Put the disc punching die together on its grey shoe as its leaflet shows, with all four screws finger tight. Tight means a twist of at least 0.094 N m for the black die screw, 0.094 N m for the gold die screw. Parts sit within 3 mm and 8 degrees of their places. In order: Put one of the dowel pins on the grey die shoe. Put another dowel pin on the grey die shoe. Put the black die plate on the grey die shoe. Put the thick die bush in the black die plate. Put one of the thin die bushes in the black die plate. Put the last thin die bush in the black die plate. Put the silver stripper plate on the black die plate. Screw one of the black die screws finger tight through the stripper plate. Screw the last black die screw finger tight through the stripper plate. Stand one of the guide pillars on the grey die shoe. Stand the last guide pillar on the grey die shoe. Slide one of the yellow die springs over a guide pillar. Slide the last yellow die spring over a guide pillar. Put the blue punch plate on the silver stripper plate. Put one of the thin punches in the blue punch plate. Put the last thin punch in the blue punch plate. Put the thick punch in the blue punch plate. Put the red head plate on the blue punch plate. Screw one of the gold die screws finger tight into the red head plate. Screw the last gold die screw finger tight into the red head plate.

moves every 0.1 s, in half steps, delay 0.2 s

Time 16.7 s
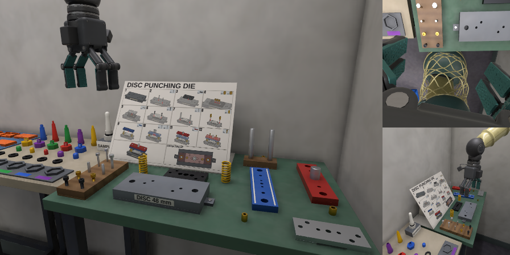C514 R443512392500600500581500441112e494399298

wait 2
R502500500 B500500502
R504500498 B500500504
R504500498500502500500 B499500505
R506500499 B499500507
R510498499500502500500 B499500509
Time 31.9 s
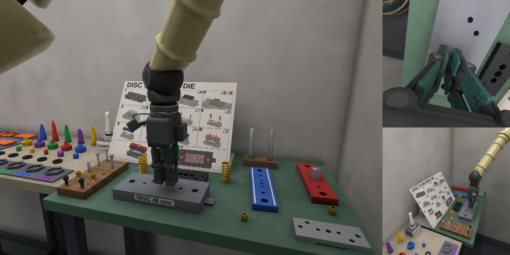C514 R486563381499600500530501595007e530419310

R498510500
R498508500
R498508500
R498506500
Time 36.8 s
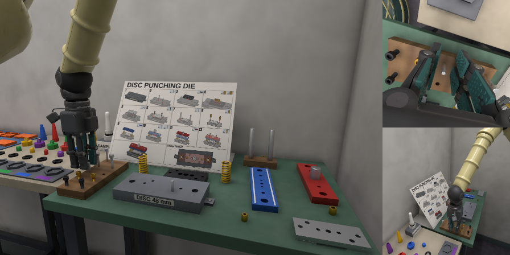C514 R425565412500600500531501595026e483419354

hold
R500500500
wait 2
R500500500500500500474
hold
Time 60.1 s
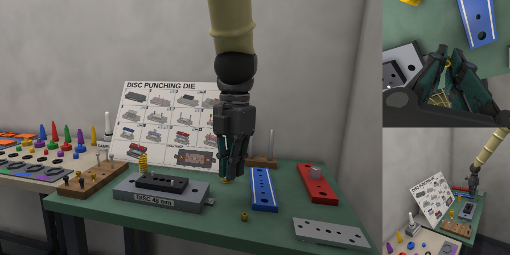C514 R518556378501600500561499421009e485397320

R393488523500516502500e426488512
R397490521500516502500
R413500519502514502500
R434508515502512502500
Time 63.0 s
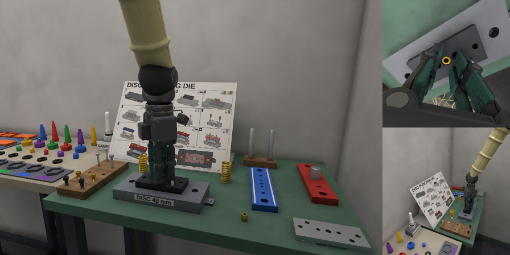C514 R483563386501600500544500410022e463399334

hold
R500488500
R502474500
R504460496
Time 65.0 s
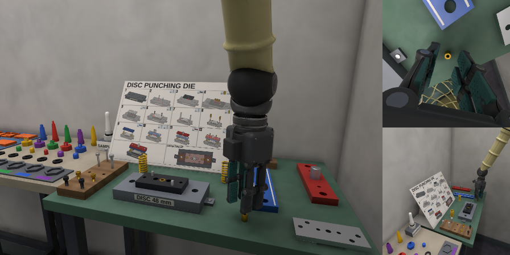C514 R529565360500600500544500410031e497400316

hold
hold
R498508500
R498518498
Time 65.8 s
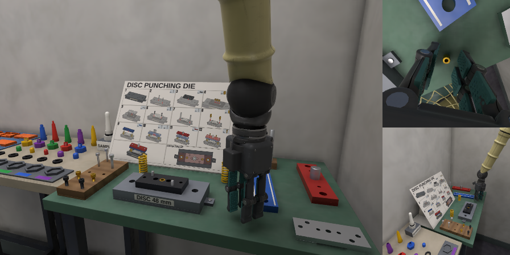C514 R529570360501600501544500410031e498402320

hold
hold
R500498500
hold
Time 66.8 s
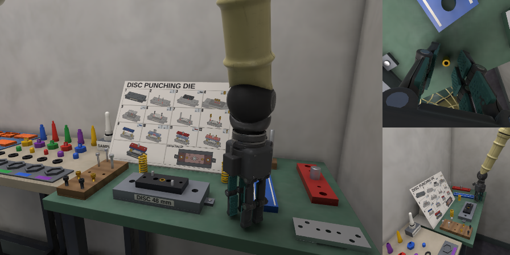C514 R529572360501600500544500410029e500404322

R500498500
hold
hold
hold
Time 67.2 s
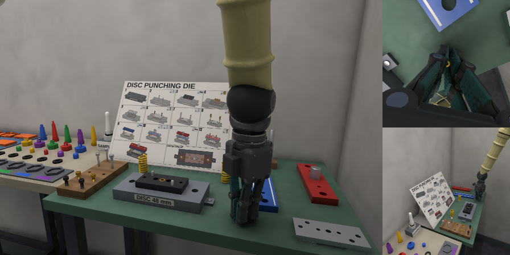C514 R529572360501600500544500410006e500404322

R500488500
R498474500
R496454500
R494442501
R479446510
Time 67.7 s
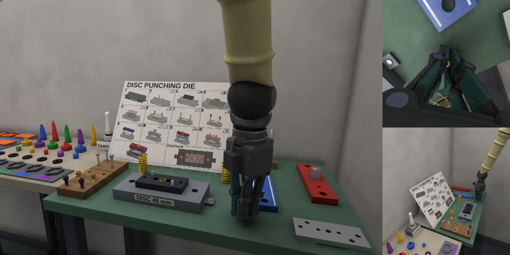C514 R529570360501600501544500410006e499402320

R461460522
R440476534
R421484544
R408488546
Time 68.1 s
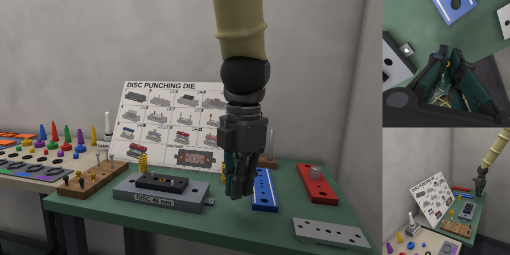C514 R524559362501600501544500410006e490396314

R404488550
R406488550
R406488552e444496518
R406488550e446498516
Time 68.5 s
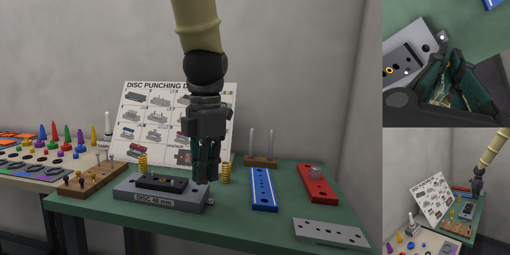C514 R504556374502600500544499410006e471394321

R412490547e448500516
R429500539e460504518
R449510529e476508519
R470518517e494510521
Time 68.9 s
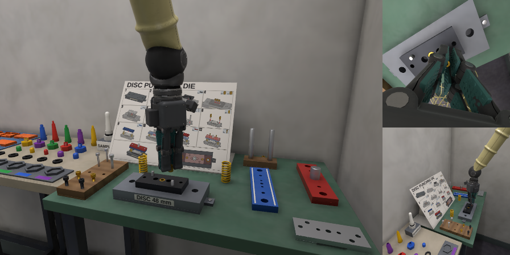C514 R485553384502600500544499410006e459394326

R487522509e504510521
R496518504e508510517
R498512500500502500500e507506509
Re504502504
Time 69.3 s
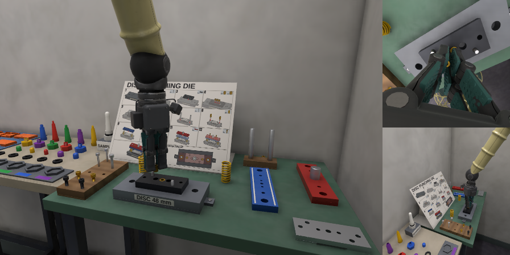C514 R479558388501600501544500410006e458396330

hold
hold
R500500500
hold
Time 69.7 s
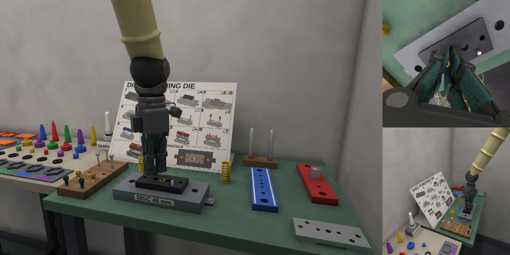C514 R479558388501600501543500410006e458397330

hold
R500502500
R500506500
R500508500
R500510500
R500510500
R500510500
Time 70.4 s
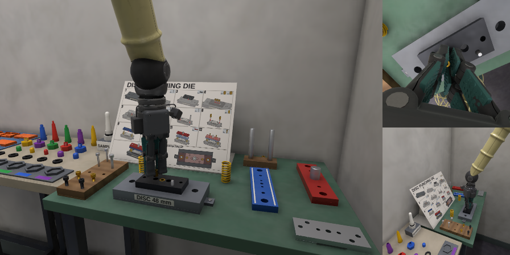C514 R479560388501600501543500410006e459397332

R498510500
R498510500
R500508500
hold
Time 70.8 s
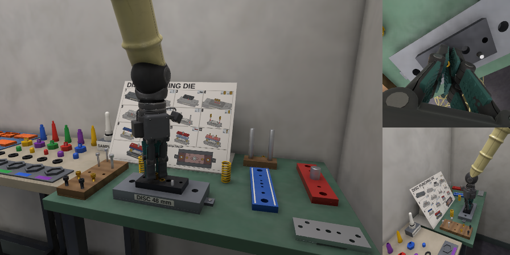C514 R479562388501600500543500410006e459399334

hold
hold
R498500500500498500510
R500500500500498500506
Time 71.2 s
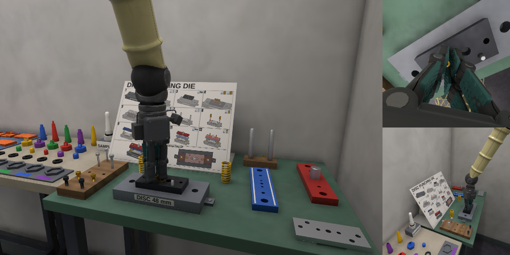C514 R479563388501600501543500410006e460399334

hold
hold
hold
hold
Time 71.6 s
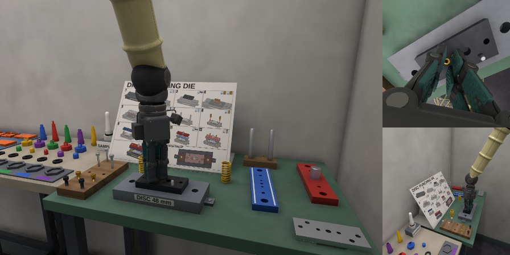C514 R479563388501600501544500410012e460399334

hold
R498488500
R500474500
R504456500
R514450504500498500519
R537460514500492500500
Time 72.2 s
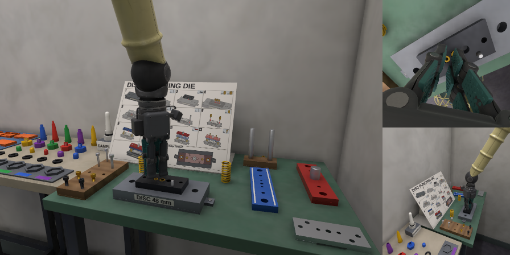C514 R479559388501600501544500410012e459398332

R560474523500484500500
R581480531500478500500
R595478536500474500500
R600476539500472500500
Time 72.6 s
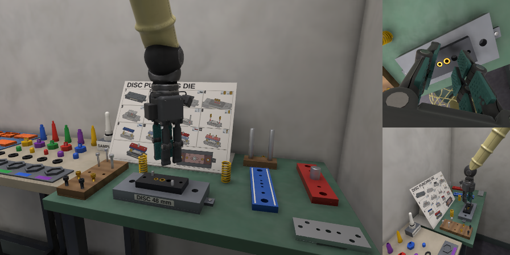C514 R489551391501600501551500414031e463395326

R600478541500474500500
R598480545500474498500
R596480547500474498500
R591478550500474498500
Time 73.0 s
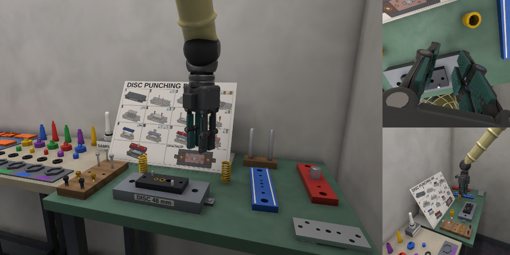C514 R513546401500600501569500428031e485399325

R593476554500472498500e574534504
R592478558500472498500
R590480560500474500500
R586478562502474500500
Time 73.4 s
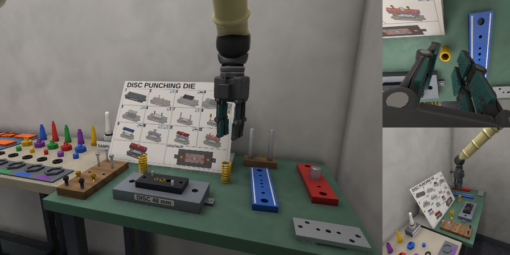C514 R531542410500600500581500442031e496404325

R586478560502474498500
R581480553502476498500
R567484548500478498500
R547492533500486498500
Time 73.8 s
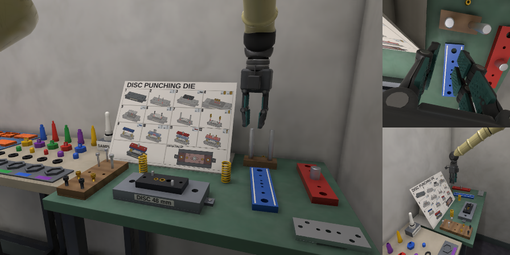C514 R553537424500600500592500461031e513416329

R526498519502492498500
R509504507
R502504502
R500504502
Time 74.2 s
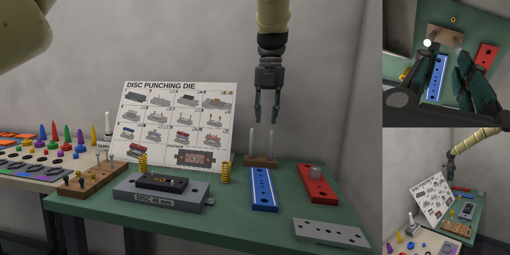C514 R560537429500600500595500468031e518421332

R498500500500500500500
R498498500
R498498500
R500500502
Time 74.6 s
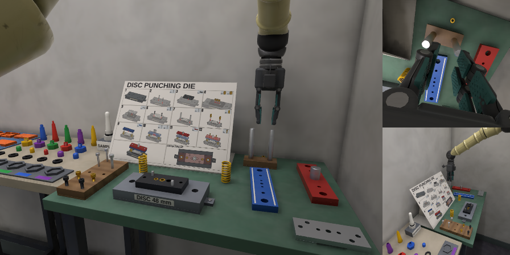C514 R560537429500600501595500468031e518421332

R503500512506500499500
R507500527513502495500
R515502548523504492500
R520510560529504489500
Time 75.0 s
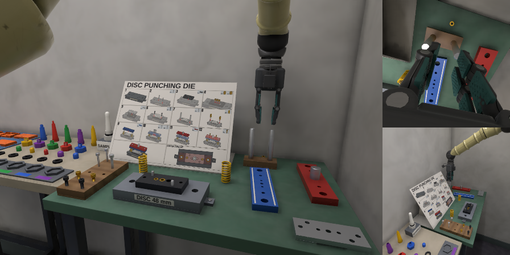C514 R561538431501600504595500468031e518421332

R517530550523504490500
R509550531513502495500
R504552515
R502544504
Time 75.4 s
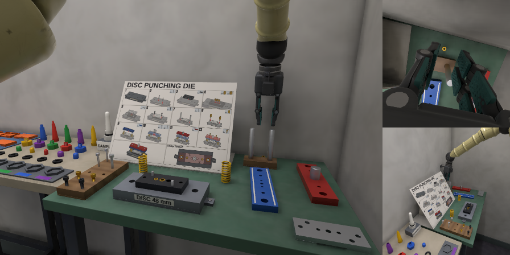C514 R564542442508598519594500465031e519424335

R498528500
R496514500
R498504500e506502497
hold
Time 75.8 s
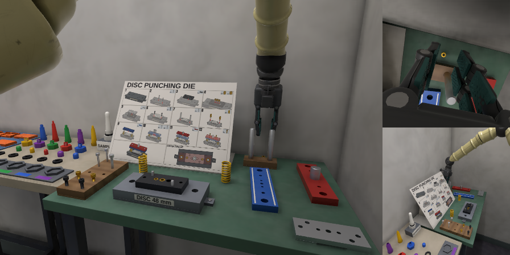C514 R565551443508598520594500465031e520428339

hold
hold
R501504508
R505512513
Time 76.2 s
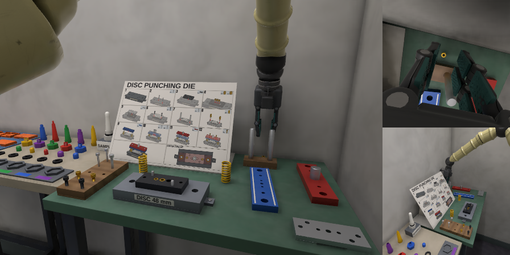C514 R565551443508598520594500465031e521428338

R505528513
R501540506
R500546502
R498548500
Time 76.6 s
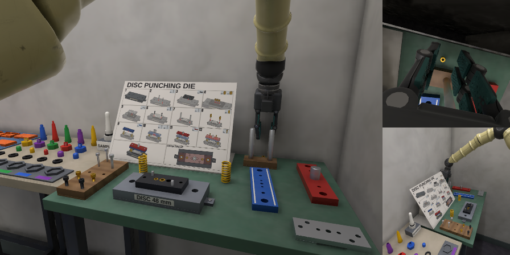C514 R566555445508598520594500465031e522431341

R498550500
R498546500
R498540500
R498532500
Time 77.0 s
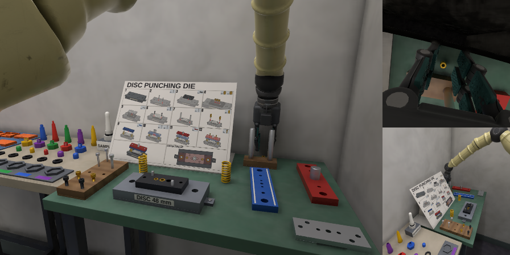C514 R566566446508598520594500465031e523436345

R498520500
R498510500
R498502500
hold
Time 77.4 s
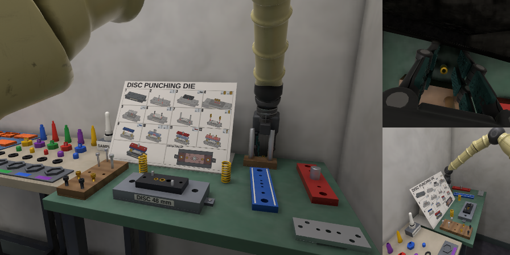C514 R566572446508598520594500465031e524440348

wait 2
R500498498
hold
R500494498
R498494500
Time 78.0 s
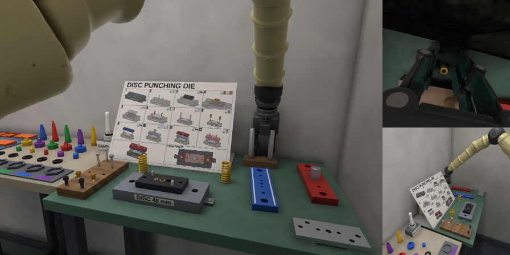C514 R566573445508598520594500465031e524440348

hold
hold
hold
R500498500502500500469
hold
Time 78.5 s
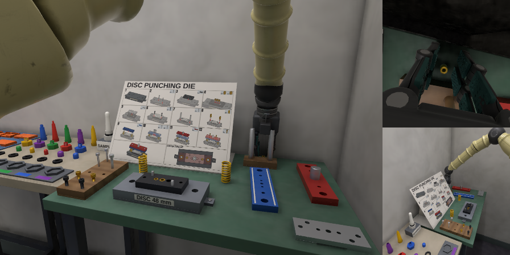C514 R566572445508598520594500465031e524440347

hold
hold
hold
hold
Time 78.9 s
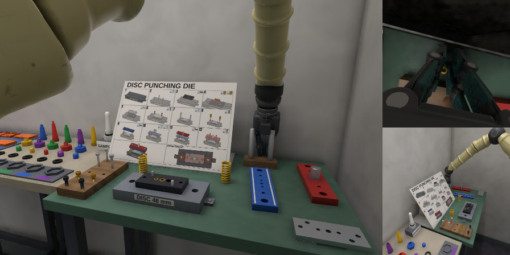C514 R566572445508597521594500465011e524440347

R498486500
R498470500
R498448498
R498436498
R498422500
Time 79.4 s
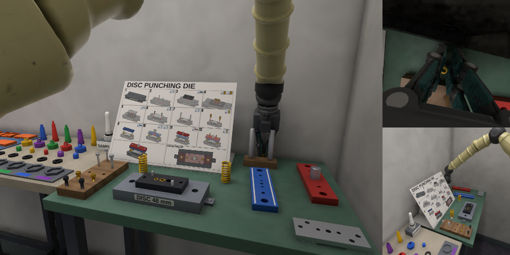C514 R566569445508597521594500465011e524438346

R500416500e489464473
R498406498e487462468
R496400496498500500500e486460466
R485414486498498500500e484458464
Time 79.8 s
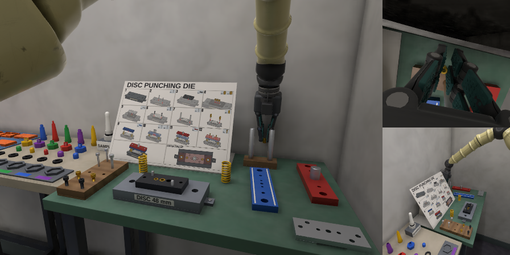C514 R566554445508597521594500465011e522431341

R471440473498496500500e484458462
R453474455500492500500
R440500439500488500500
R429516428500486500500
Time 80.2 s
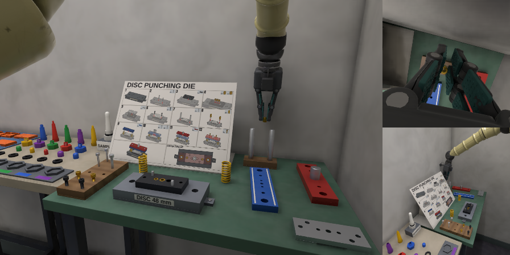C514 R563536442508597521594500466011e518422332

R424522423498486500500
R422524423498486500500
R420526421498484500500
R420524421498484500500
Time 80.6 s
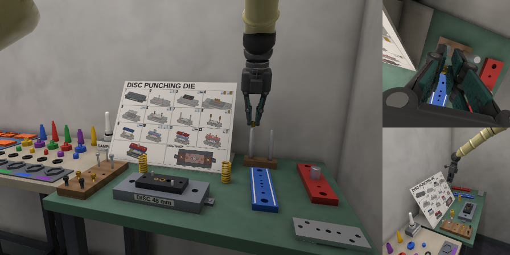C514 R548538428506597522597500475011e514412322

R420524423498486502500
R417526429498486502500
R415526432498486502500
R410526440500486500500
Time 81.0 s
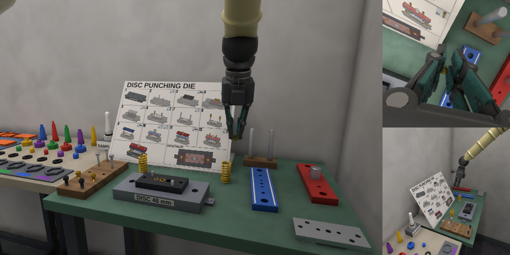C514 R531544411504597522599499486011e509405313

R406526443500484500500e469480491
R401524449498484500500
R400524455498486502500
R406524460498486502500
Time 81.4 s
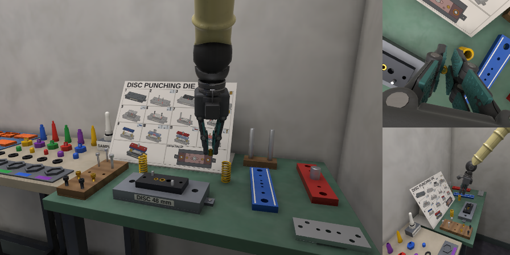C514 R511550398502597523600499497011e501399310

R417522465500488502500
R444520476500492502500
R467520486500494502500
R487516495
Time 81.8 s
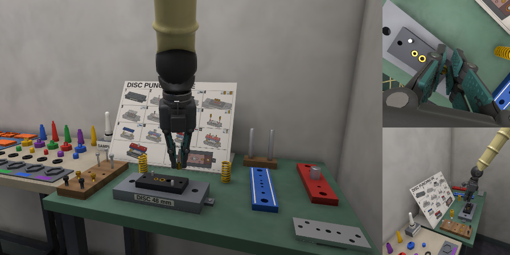C514 R490555388499598522600499508011e489396314

R496512498
hold
hold
hold
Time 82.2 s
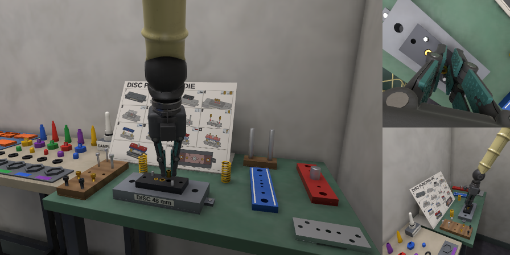C514 R487558387498598522600500510011e489397316

R500500502
R500504502502500500500
R500508502
R500508502502500500500
R498508502
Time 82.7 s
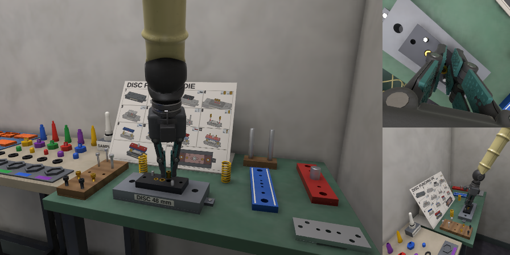C514 R487559387498597523600500510011e489397317

R498508500
R500508498
R500508498
R500506500
